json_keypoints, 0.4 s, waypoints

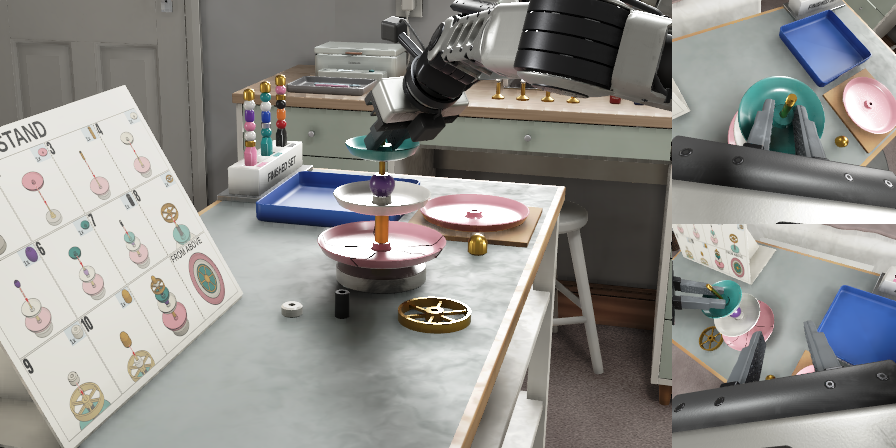R 505 -296 270, 64 42 -64, 55 -83 0, 46. L 555 -102 189, 50 -58 -64, -76 -66 0, 23. Base. Camera 352 1195 484, 19 -94 -30, -98 -20 0
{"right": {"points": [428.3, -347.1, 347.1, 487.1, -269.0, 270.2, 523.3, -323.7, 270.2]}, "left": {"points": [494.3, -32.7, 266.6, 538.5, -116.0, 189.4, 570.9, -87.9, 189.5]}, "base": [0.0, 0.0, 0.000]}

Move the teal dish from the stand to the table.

{"right": {"points": [428.0, -346.9, 347.4, 486.9, -268.8, 270.5, 523.0, -323.5, 270.5]}, "left": {"points": [490.7, -25.2, 337.7, 540.3, -104.0, 260.4, 563.9, -82.8, 260.4]}, "base": [-0.2, 0.0, 0.000]}
